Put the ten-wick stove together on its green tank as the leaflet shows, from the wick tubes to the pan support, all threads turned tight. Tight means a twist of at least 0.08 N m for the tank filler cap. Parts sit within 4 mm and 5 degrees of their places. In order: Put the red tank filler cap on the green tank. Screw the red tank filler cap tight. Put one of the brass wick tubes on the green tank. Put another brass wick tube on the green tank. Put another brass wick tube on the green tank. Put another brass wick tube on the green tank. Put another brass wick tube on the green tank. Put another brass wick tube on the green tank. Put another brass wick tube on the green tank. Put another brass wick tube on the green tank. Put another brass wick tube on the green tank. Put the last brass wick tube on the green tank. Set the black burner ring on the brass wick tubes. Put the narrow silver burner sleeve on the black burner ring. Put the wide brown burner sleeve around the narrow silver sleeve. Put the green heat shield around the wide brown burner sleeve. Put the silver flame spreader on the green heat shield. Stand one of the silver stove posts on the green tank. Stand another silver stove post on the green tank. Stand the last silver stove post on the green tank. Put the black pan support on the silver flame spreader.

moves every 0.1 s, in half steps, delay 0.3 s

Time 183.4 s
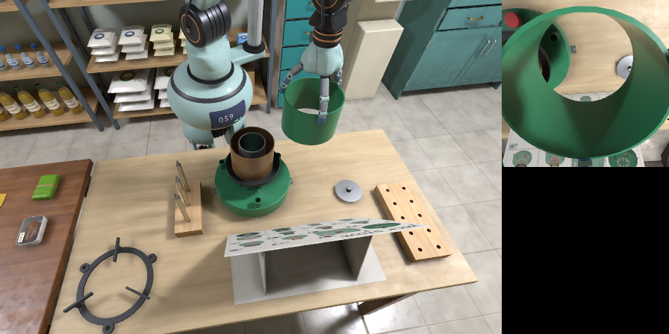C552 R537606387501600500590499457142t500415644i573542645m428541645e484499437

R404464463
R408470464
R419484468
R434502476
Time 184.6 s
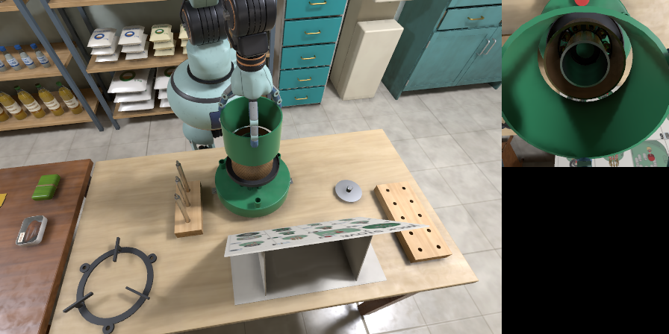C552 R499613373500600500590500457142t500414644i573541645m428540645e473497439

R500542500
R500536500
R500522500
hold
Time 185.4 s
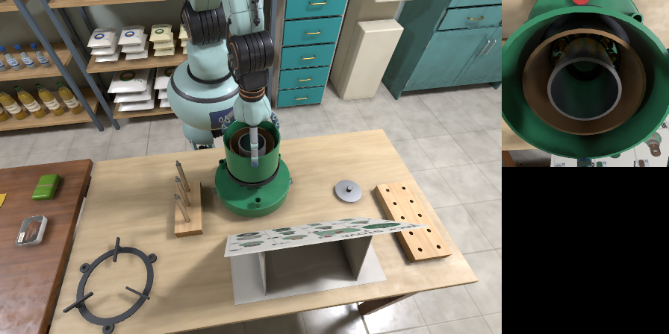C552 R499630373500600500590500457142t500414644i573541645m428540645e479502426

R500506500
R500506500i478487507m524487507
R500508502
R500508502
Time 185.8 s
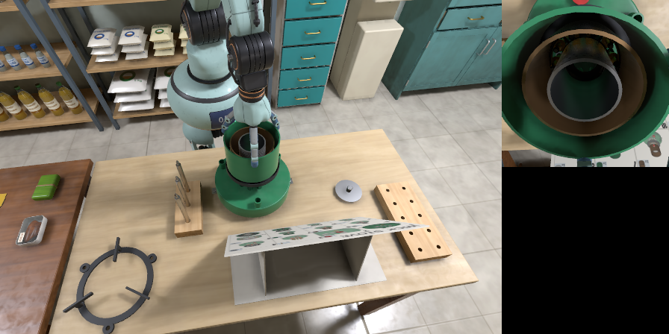C552 R499631373500600500590500457142t500414644i573541645m428540645e479502426

R500508500
R500508500
R500506500
R500498500
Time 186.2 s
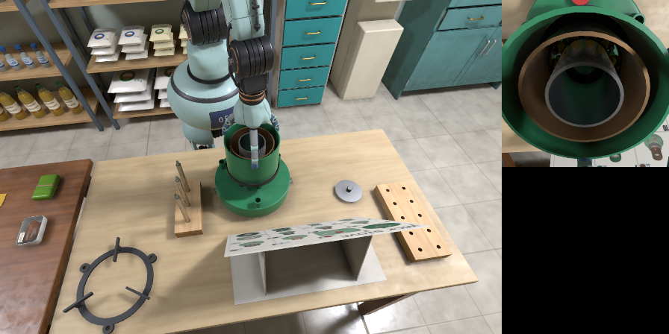C552 R499633373500600500590500457142t500414644i573541645m428541645e479502424

hold
hold
hold
hold
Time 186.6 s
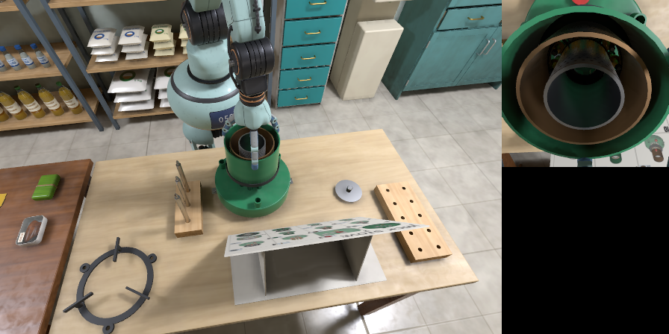C552 R500634373500600500590500457142t500414644i573541645m428541645e480503424

hold
Rt500515505i479487507m522487507
R500500500t500507503i490494504m510494504
R500500500500502500500t500499500i500500501m500500501
Rt500498499i502501500m498501500
R500498500500498500500t500497498i503502499m497502499
R500484500t500491493i508505493m491505493
R500470500500500500500t500492494i508506492m492506492
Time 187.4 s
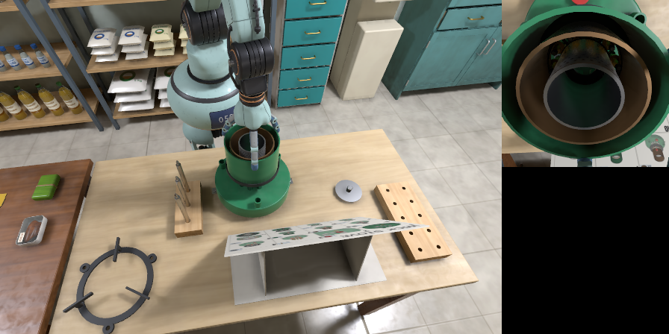C552 R500634373500600500590500456142t500412643i575542645m426542645e480503424

R500464500t500497498i504504495m495504495
R500468502t500501501i501501499m499501499
R500480500t500502502i499500501
hold
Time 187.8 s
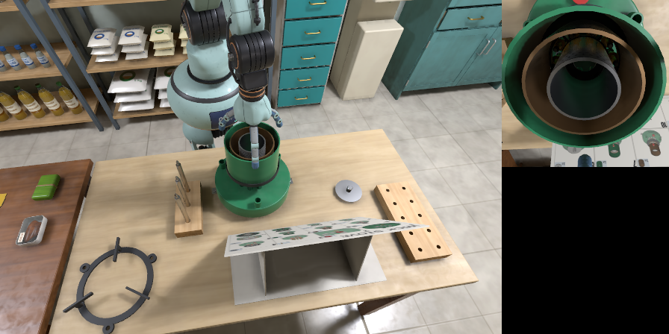C552 R500629373500600500590500457142t500404637i582547639m418547639e479501426

hold
R500500500
R500496500t500507504i495497504m505497504
R508476501t500513507i489494507m511494507
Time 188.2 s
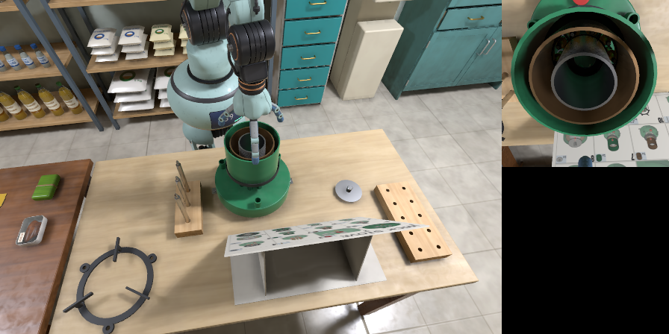C552 R500626373500600500590500457142t500406639i582547639m418547639e477500430

R518458499i489494507m511494507
R538460497t500508503i490494504m510494504
R560472497t500505501i491495502m509495502
R574490494t500504501i488493501m512493501
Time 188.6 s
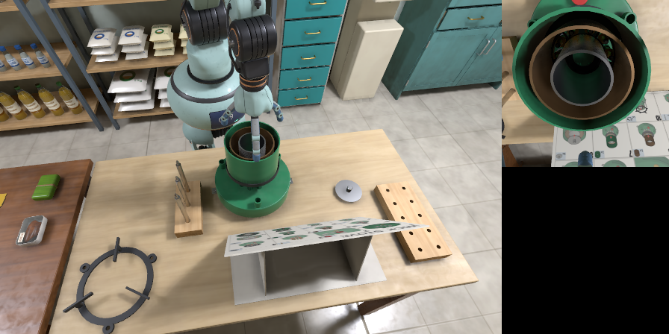C552 R501622373500600500590500457142t500415645i575544644m425543644e477500431

R580504493t500504500i490494500m510494500
R580518493t500506500i490494500m510495500
R578524494t500510500i491494500m509495500
R578526494500502498500t500510500i492495500m508495500
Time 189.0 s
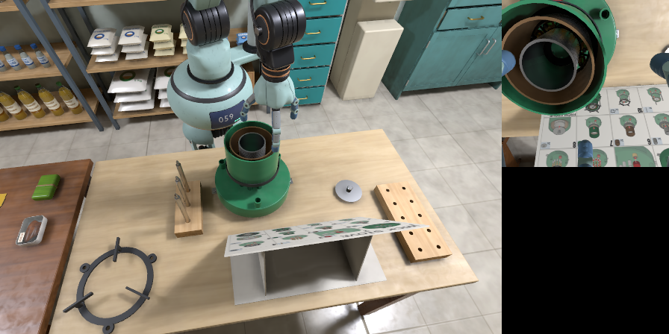C552 R514618372499600500590500457130t500422647i561536647m439535647e479500432

R578526494t500509500i496498500m504498500
R576528494t500508500i497499500m503498500
R576530494t500508500
R574532494t500501500i493496500m507496500
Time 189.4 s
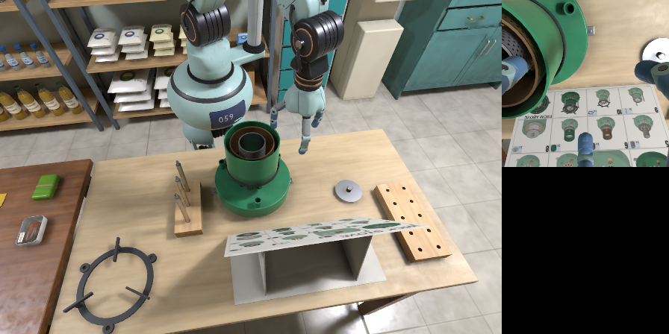C552 R532623371499600500590501456106t500434647i551529647m449529647e489504425

R575534496t500501500i499499500m501500500
R575536496t500502500i497498500m503498500
R572540495i503501500m497501500
R568544493
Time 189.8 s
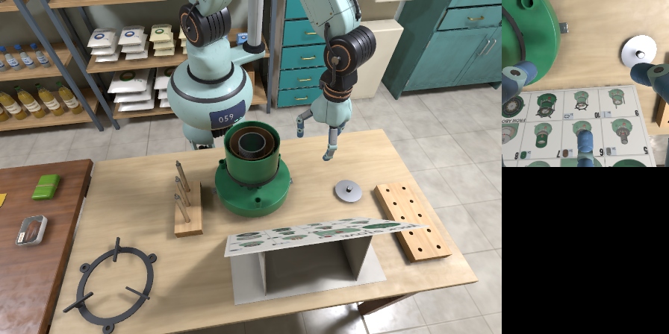C552 R548629370499600500590501456095t500441647i546527647m454527647e500511419

R566548496t500501500
R562554495
R558560495
R550566497
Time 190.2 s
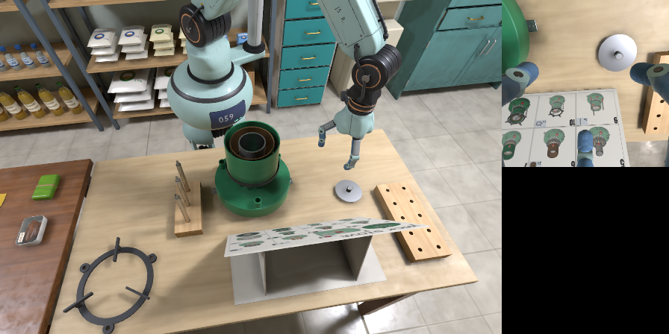C552 R564639368499600500590501456096t500443647i548528647m452527647e511520414

R542570498
R532574498498502500500
R524574498
R514564497500500498500
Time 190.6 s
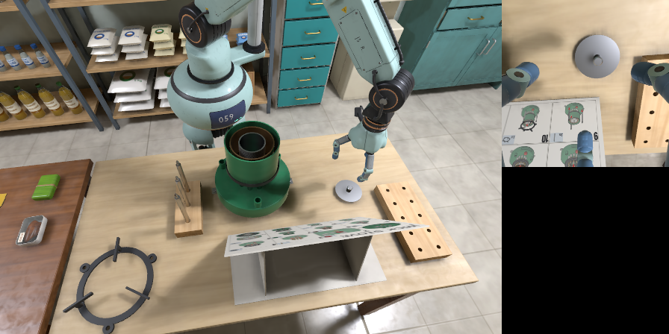C552 R576652368500600500590500456096t500443647i549528647m451528647e522532410

R504552499
R500530500
hold
hold
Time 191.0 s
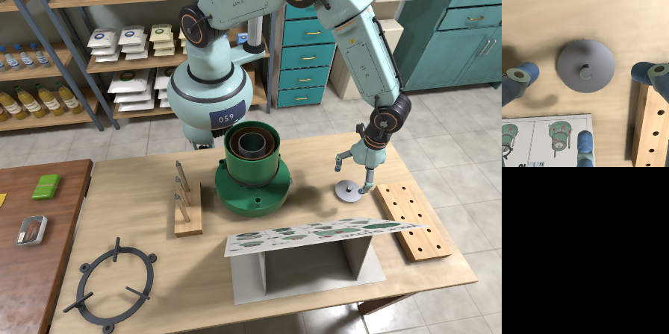C552 R580667367499600500589501455096t500443647i549528647m451528647e529544406

hold
R500532498t500512500i490495500m510495500
R501564494
R501568496t500510500i490494500m510495500
R502554498t500511500i490494500m510494500
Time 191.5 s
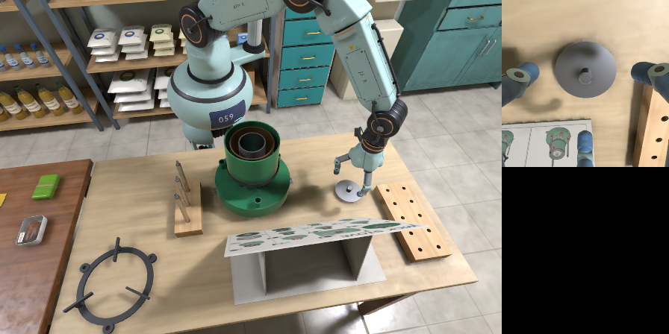C552 R580670367500600500589500455096t500443647i549528647m451528647e530546405

R500530500t500512500i490494500m511494500
R498510500t500513500i489494500m511494500
Rt500513500i489494500m511493500
Rt500506500i490494500m507496500
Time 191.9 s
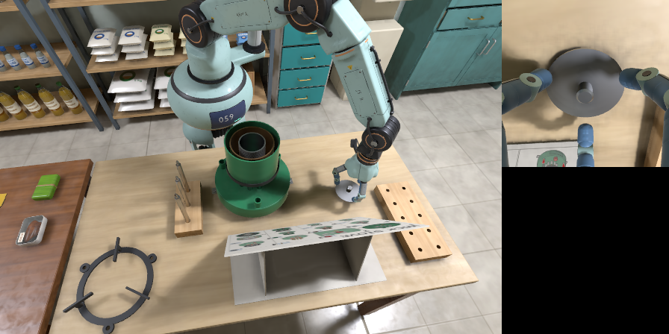C552 R581683367500600500589500455069t500458647i537521647m463522647e533556403

Rt500505500i495497500m505497500
Rt500503499i497498499m503498499
Ri498499500
Rt500506500i495497500m505497500
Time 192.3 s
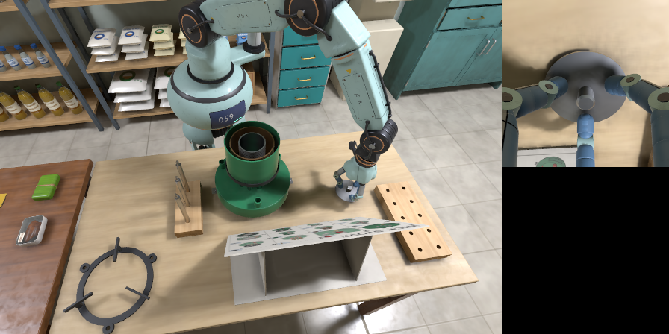C552 R580684367500600500589500455039t500473647i524514647m476514647e534557402

Rt500504500
Rt500505500i495497500m504498500
Rt500505500i495497500m505497500
Rt500505500i495497500m505497500
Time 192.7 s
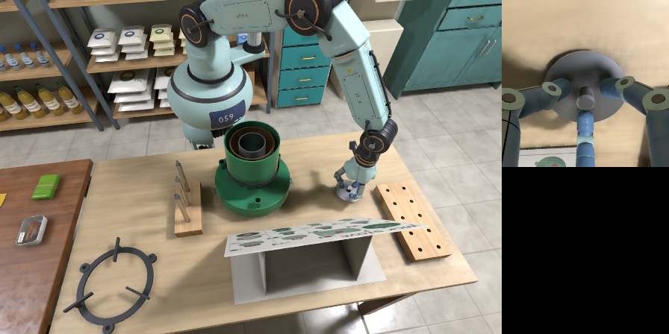C552 R580684367500600500589500455031t500477646i520512647m479512647e534557402

Rt500505500i495497500m505497500
Rt500505500i495497500m505497500
Rt500501500i498499499m502499499
Rt500507496i490494494m509495494
